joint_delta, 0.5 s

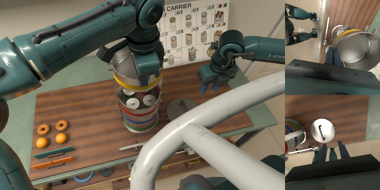R joints 105 59 -104 114 -84 86 60, 415 -254 194, 1 0 -100, -11 -99 0, 36. L joints 125 12 -101 86 124 -90 -26, 419 -4 355, 0 0 -100, 99 -12 0, 3. Torso joints 455. Base. Camera 129 99 748, 52 -18 -83, -35 -94 -2

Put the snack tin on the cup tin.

R500500500500500500500500 L486505492521485525525497 B500500500
